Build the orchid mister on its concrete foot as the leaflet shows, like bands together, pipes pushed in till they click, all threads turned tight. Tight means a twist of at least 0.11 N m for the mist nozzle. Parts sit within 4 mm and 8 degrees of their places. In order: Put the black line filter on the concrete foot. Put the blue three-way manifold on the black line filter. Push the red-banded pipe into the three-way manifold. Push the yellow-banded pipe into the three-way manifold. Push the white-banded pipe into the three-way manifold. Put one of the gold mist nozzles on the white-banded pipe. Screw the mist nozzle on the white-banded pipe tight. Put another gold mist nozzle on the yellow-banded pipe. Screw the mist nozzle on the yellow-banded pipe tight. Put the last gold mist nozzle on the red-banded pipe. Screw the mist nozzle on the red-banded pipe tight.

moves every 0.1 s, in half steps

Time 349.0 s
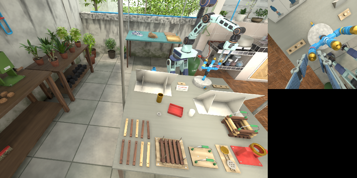C542 R737633522500600500404500529034e701552601

R500500500500396500500
R500500500500396500500
R500500500500396500500
R500500500500394500500e476506490
R500500500500396500500
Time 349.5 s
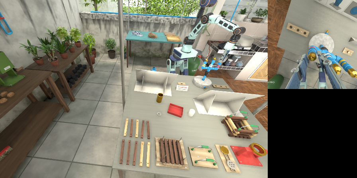C542 R737633522500600500423500436034e697553599

R500502500500394500500
R500502500500394498500
R500500500500394498500
R498500500498396500500
R500500500498396500500
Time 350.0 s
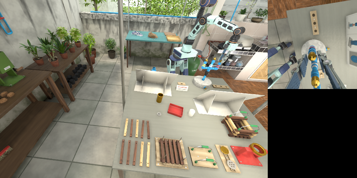C542 R737633522500600500515500401034e691555597

R500500500500396500500
R500500500500396500500e477514484
R500500500500396500500
R500500500500396500500
R502502500500396500500
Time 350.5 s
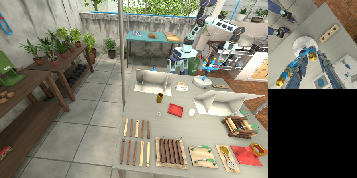C542 R737633522500600500586500450034e686558593

R500502500498394500500
R500500502500396498500e473518485
R500498502500420500500
R500500498500462500500
hold
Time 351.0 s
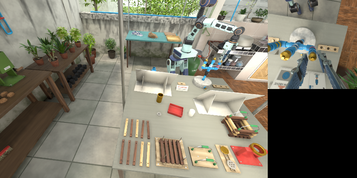C542 R737633522500600500594500534034e681562590

R500500500500500500500
R500502500500500500466
hold
hold
hold
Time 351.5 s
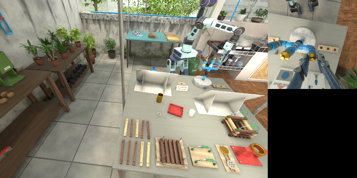C542 R737633522500600500594500534024e681562590

hold
hold
R500500500500524500500
R500500500500568500500
R500500500500596500500
